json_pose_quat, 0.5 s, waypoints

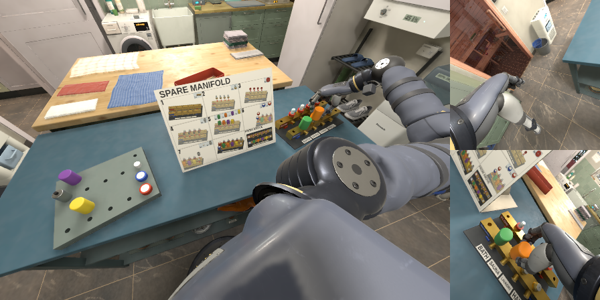R 186 -712 117, 0 0 -100, 99 14 0, 29, tips 17 24 124, 23 69 126, 4 67 125, -10 43 56, -22 42 51. L 297 558 239, 0 0 -100, -88 -48 0, 96, tips 15 12 123, 21 -106 124, 4 -106 125, -13 -107 122, -28 -104 102. Base. Head -45 52. Camera 103 -53 526, 43 -43 -79, -71 -70 0
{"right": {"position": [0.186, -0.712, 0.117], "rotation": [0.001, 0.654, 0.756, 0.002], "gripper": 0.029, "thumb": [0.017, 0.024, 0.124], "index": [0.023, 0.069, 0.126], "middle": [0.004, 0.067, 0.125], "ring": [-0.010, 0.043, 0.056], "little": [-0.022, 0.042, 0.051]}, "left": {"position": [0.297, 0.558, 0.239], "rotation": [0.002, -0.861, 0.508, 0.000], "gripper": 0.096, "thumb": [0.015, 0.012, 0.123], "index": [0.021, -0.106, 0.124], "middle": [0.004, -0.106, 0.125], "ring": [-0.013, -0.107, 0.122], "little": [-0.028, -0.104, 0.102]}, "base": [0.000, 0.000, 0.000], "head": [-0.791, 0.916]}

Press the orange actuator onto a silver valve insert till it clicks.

{"right": {"position": [0.186, -0.713, 0.106], "gripper": 0.014, "thumb": [0.021, 0.064, 0.106], "index": [0.021, 0.046, 0.118], "middle": [0.005, 0.048, 0.117], "ring": [-0.011, 0.042, 0.056]}}
